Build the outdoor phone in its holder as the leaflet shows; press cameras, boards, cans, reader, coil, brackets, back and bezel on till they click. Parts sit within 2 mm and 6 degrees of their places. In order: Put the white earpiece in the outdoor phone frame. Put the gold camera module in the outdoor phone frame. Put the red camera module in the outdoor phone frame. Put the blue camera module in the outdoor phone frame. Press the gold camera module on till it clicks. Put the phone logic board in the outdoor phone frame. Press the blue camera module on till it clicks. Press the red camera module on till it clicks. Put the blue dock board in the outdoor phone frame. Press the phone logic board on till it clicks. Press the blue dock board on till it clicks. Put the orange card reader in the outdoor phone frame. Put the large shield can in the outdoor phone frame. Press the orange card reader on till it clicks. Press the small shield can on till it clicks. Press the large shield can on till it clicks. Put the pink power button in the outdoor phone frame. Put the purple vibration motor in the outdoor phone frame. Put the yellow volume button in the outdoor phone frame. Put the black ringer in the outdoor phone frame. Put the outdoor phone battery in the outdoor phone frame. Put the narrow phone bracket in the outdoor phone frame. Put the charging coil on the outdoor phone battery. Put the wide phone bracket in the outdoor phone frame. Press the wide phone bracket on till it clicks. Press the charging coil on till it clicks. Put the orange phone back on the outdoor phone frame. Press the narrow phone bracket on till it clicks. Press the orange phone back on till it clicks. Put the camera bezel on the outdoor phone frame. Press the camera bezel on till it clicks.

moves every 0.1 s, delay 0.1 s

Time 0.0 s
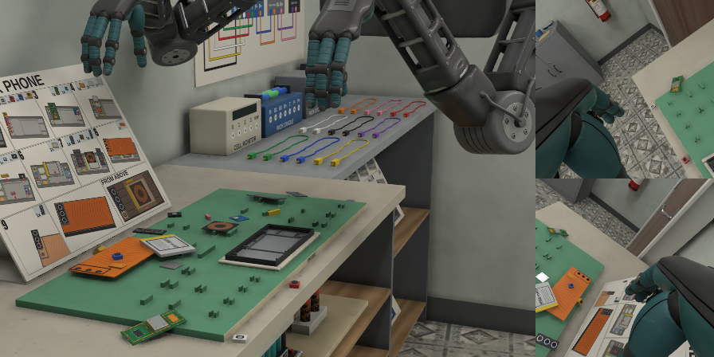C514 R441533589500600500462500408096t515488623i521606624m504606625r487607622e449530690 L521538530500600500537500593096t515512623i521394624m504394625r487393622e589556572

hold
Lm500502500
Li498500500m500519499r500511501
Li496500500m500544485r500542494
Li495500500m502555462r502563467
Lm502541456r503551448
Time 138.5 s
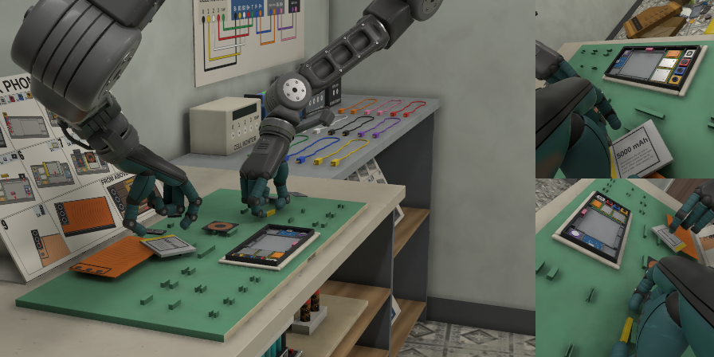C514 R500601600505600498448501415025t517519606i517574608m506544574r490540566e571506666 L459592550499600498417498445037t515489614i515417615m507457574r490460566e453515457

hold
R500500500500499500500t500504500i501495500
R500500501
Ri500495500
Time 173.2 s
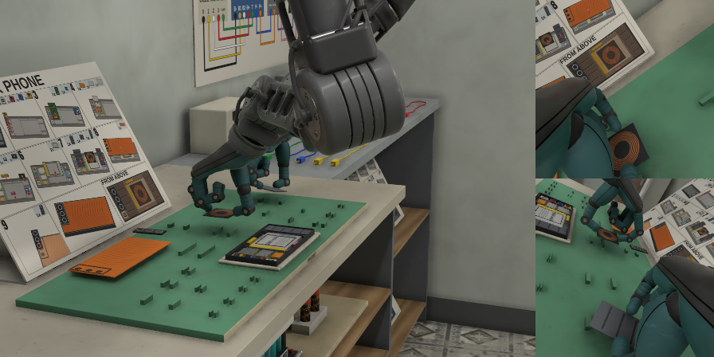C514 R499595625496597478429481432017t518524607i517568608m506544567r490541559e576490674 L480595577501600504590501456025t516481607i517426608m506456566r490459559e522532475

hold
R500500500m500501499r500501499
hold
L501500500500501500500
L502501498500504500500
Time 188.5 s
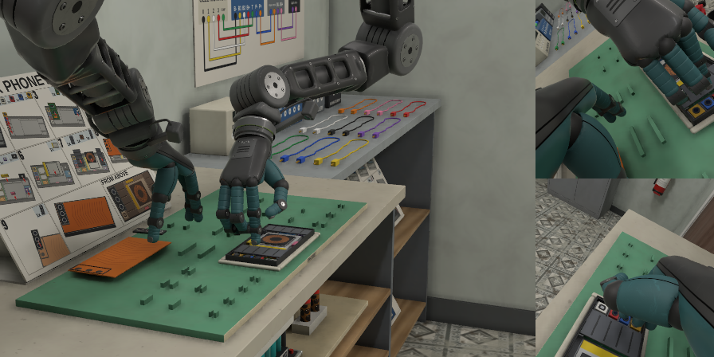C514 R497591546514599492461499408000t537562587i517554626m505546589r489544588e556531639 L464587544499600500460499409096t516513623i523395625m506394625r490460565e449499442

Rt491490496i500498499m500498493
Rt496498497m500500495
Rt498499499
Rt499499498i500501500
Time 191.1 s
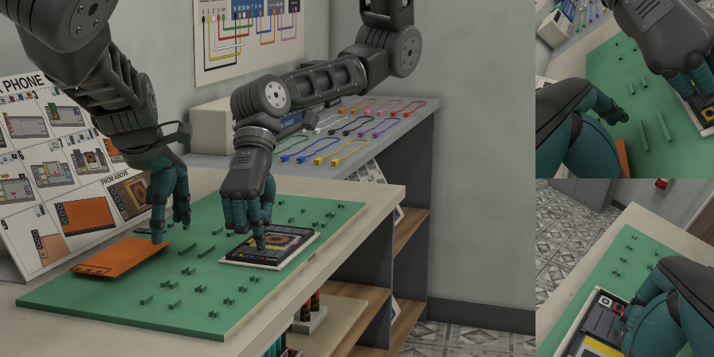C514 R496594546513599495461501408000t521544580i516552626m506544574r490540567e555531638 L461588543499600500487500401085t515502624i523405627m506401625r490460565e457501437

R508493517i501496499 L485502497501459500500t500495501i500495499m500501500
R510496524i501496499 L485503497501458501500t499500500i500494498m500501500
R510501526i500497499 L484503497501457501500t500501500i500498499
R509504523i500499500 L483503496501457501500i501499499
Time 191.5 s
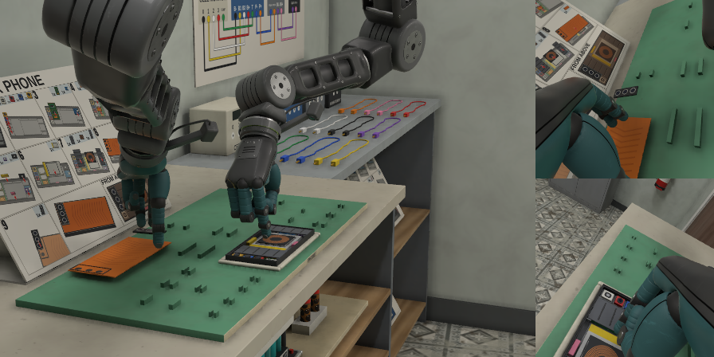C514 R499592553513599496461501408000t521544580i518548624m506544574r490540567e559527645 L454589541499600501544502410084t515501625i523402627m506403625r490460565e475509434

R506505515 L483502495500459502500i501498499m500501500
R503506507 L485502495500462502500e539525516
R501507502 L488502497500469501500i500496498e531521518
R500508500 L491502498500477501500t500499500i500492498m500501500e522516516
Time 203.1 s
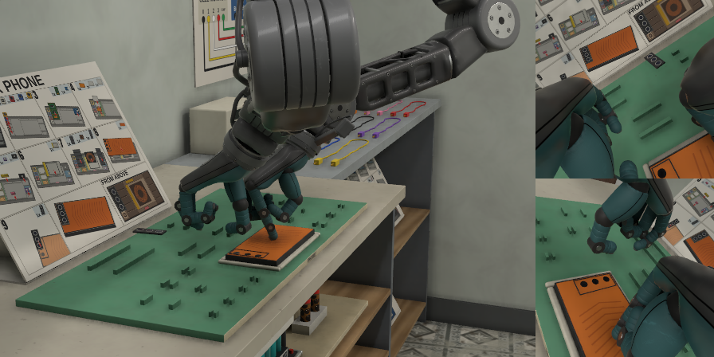C514 R500595555503599485405498470000t521543581i518541622m506544574r490540567e593521618 L479590537501600504593501463021t517479606i517428607m506456574r490460566e508515437

Ri499508503
Ri498510504
hold
Ri498511504
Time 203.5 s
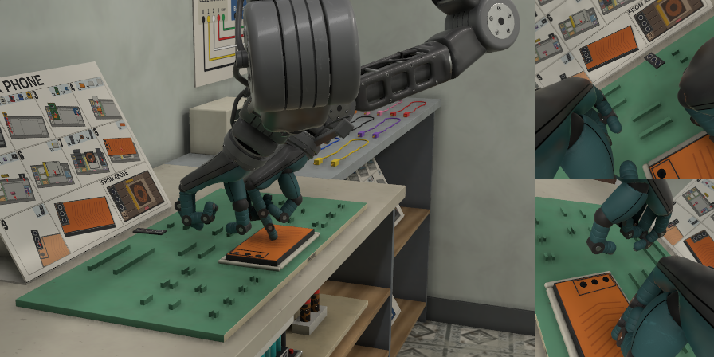C514 R499595555503599485405498470000t521543580i518541622m506544574r490540567e593521618 L479590537501600504593501463021t517479606i517428607m506456574r490460566e508516437

Ri498512504
Ri498514505 L503499499
Ri498515505
Ri497515505 L502500499
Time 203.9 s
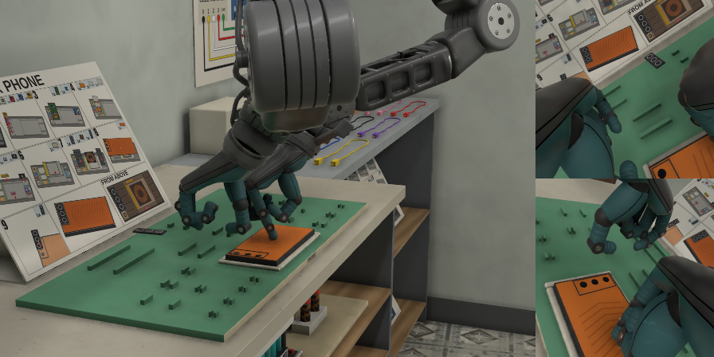C514 R500595555503599486405499470000t521543581i518541622m506544574r490540567e593521618 L480590537501600504593501463021t517479606i517428607m506456574r490460566e508515437

Ri497517505
Ri497520506
R508510501i496521506 L499500503500503500500t500495501i500504501
R508501501i496522506 L493500509500510500500
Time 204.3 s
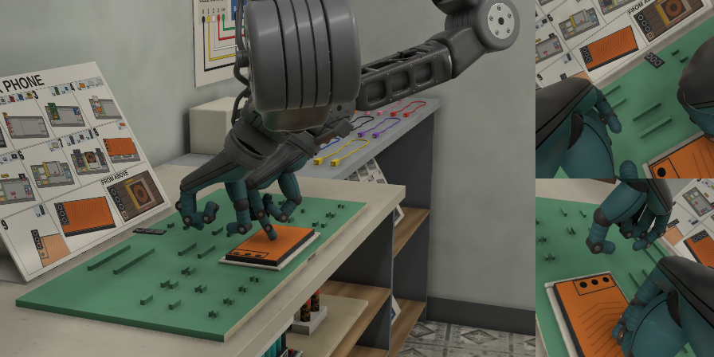C514 R500595555503599486405499470000t521544580i518542622m506544574r490540567e594521618 L480590537501600504593501462021t517478606i517428607m506456574r490460566e507516437

R506495501 L485501517500520500500t500496500i500504500
R501495500 L476502526500531500500t500502499i500501499
R500494502i500503500 L470503533500538500500t500500499i500503499m500500499r500500498
R504493507i501494499 L467504537500542499500t500499500i500501500m500500501r500501500e441507518
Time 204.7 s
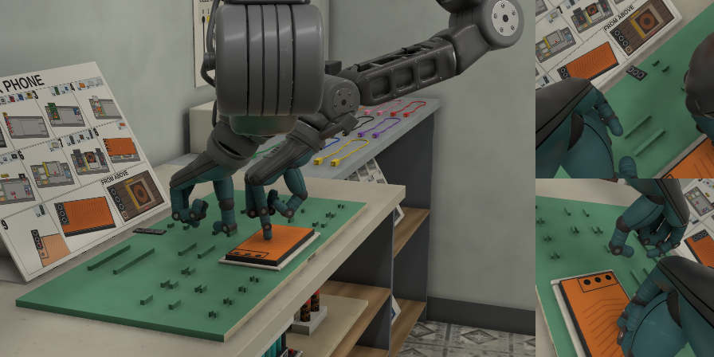C514 R502593555504599487405500470000t521544580i515560628m506544574r490540567e595519618 L472591545502600503575501434016t517475606i517432607m506456574r490460566e491518439

R509492514i501491498 L468504538500543499500t500499500i500502500m501500500r500500499e446507524
R514492521i501492498 L469503538501542499500m500500501r500500501e450507529
R517491526i501494498 L469502537501540500500t500499500i500500501e452506535
R520490529 L470502536501539500500i500499500e451503540
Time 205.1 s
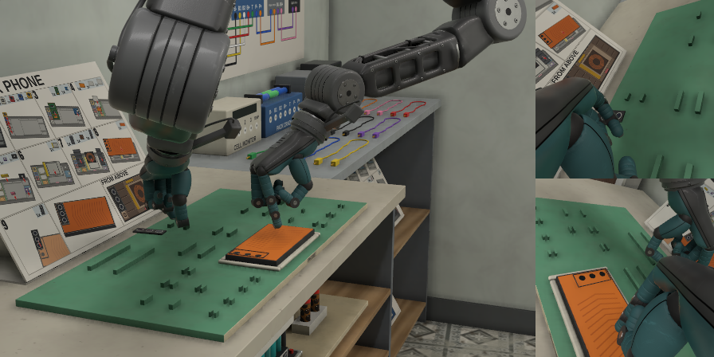C514 R506590561504599487405500470000t521544580i517550625m506544574r490540567e599514626 L460592560504600500525499403014t517474606i517434607m506457574r490460566e470521451

R521490530 L472502534501537499500e449497544
R517492525 L478504527501529499500
R511495517i500499500 L485505518500520500500
R506498507 L494506507500511500500
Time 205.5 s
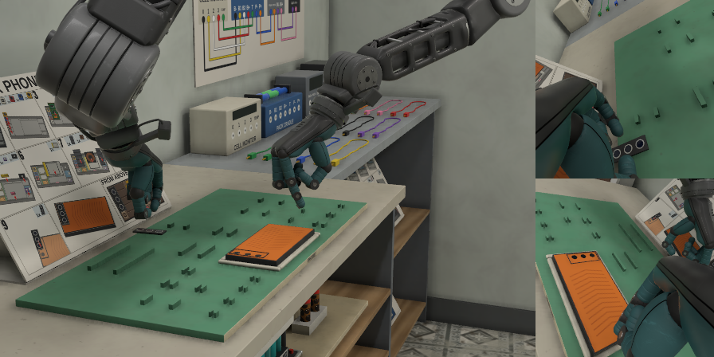C514 R513586573504599487405500470000t521544580i517548624m506544574r490540567e603504637 L449593573504600499479500402013t517473606i517433607m506457574r490460566e454520466

Ri500500501 L497505502
hold
hold
hold
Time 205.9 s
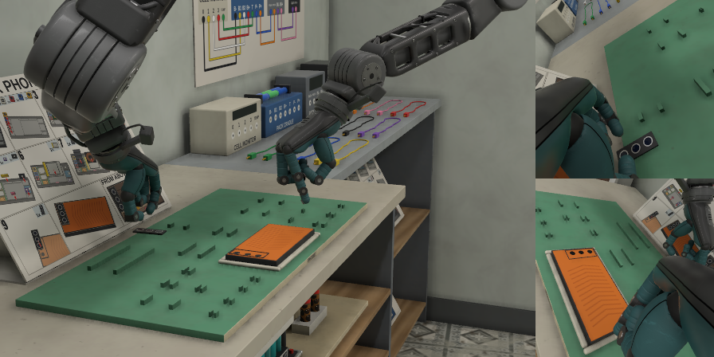C514 R514585574504599487405500470000t521544580i517547624m506544574r490540567e603504638 L448595574504600499473500404013t517473606i517433607m506457574r490460566e453520467

hold
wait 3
L499501501
hold
hold
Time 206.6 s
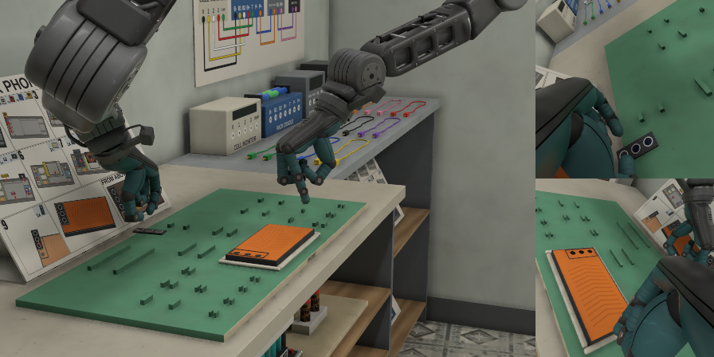C514 R514585574504599487405500470000t521544580i517547624m506544574r490540567e603504638 L448595574504600499473500404013t517473606i517433607m506457574r490460566e453520468

hold
L503505502
L506509503
L507510504
L504509502
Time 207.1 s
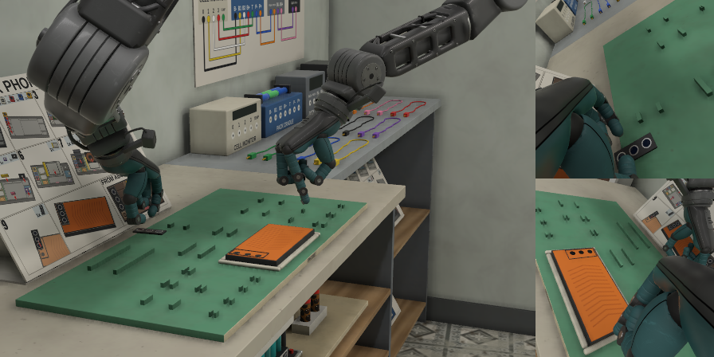C514 R514585574504599487405500470000t521544580i517547624m506544574r490540567e603504638 L450597575504600499473500404013t517473606i517433607m506457574r490460566e454522469

L502509501
L501509500
L500506500
L499503500t501495500i501505500
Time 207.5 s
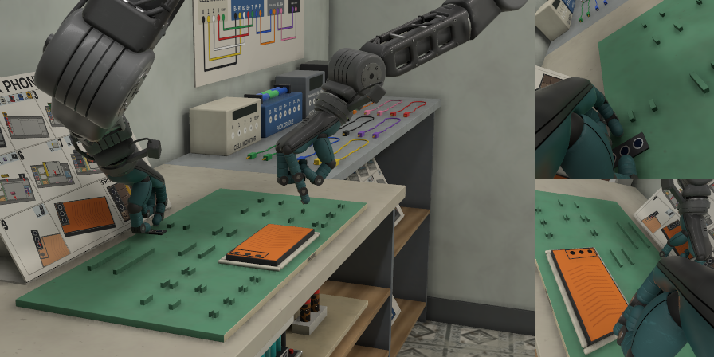C514 R514585574504599487405500470000t521544580i517547624m506544574r490540567e603504638 L450601576504600499473500404013t517473606i517433607m506457574r490460566e455523470

L499502500
L500502500i500505500
Li500505500
L500501500499501499500t500502500i499500500
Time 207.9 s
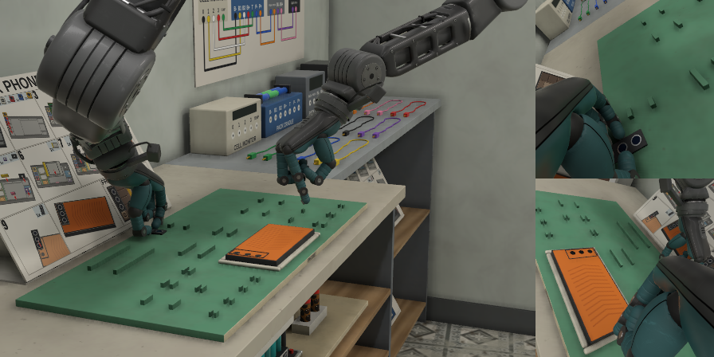C514 R514585574504599487405500470000t521544580i517547624m506544574r490540567e603504638 L450602576504600499473500404007t518469606i518437608m506457574r490460566e455523471

Lt500501499i500502499m500500499r500500499
L500501500500500500500t500499498i501503498m500500497r500500497
Lt500497499i501504499
Lm500500497r500500497
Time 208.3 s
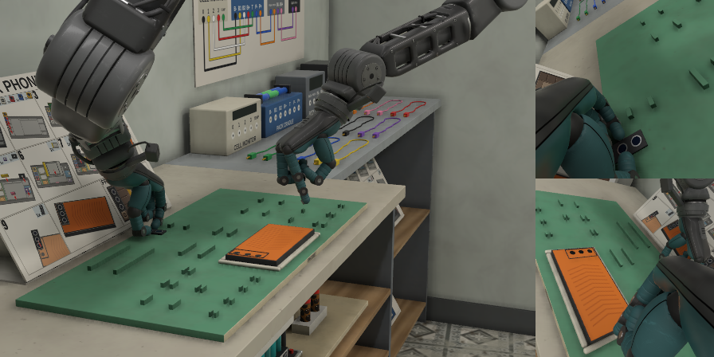C514 R514586574504599487405500470000t521544580i517547624m506544574r490540567e603504638 L450602576504600499473500404007t518470606i518438607m506457572r490460564e455523471

L500498500m500500497r500500497
L500495500m500500497
L500490500i500504498m500500497r500500497
L500487500m500500497
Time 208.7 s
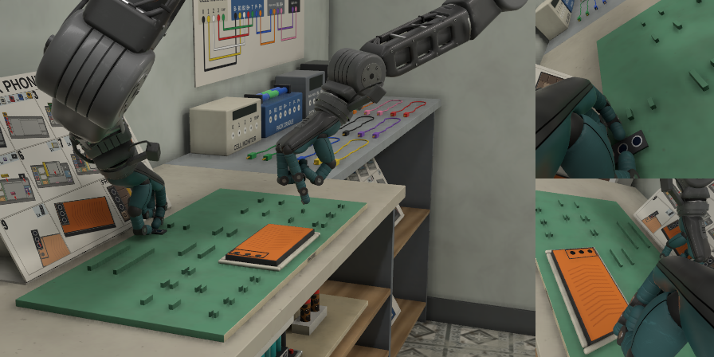C514 R514586574504599487405500470000t521544580i517547624m506544574r490540567e603504638 L450600576504600499473500404007t518469607i518438608m506456569r490460561e454522470

L500488500
L500492500m500499497r500499498
L500496500
hold
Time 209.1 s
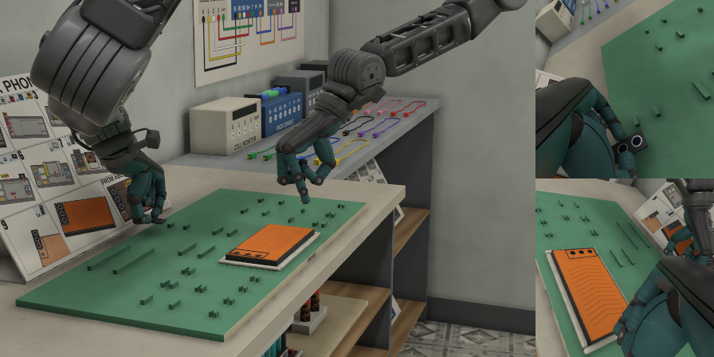C514 R514586574504599487405500470000t521544580i517547624m506544574r490540567e603504638 L450596576504600499473500404007t518469607i518438608m506456565r490459558e454521469

Lr500499499
hold
L501499500
L505497496
L510495491500501500500
